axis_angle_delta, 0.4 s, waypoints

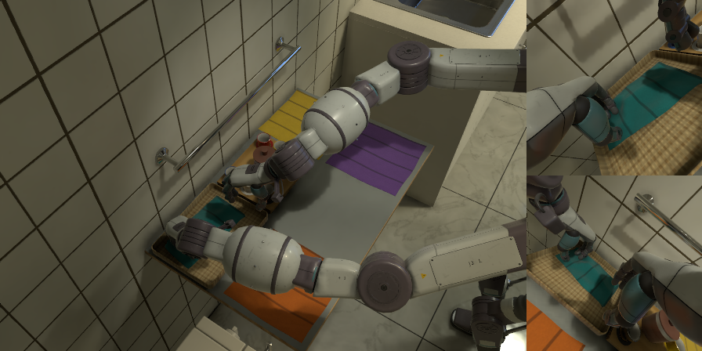R 880 220 110, 7 -1 -100, 100 -3 7, 62, tips 21 17 153, 30 99 154, 6 100 154. L 1002 375 25, 2 -1 -100, -88 47 -3, 29, tips 21 -34 153, 30 -84 154, 6 -83 154. Base. Camera 507 987 1278, 24 -58 -78, -94 -35 -2

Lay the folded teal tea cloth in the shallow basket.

right position: 0.0 0.0 0.0; rotation: 0.40 0.91 -0.07 0.6; gripper: 6.2; thumb: 0.0 0.0 0.0; index: 0.0 0.0 0.0; middle: 0.0 0.0 0.0
left position: -1.8 0.4 -0.2; rotation: -0.10 0.07 0.99 3.2; gripper: 3.1; thumb: 0.0 0.2 0.0; index: -0.1 0.0 0.0; middle: 0.0 0.0 0.0
base: 0.0 0.0 0.0
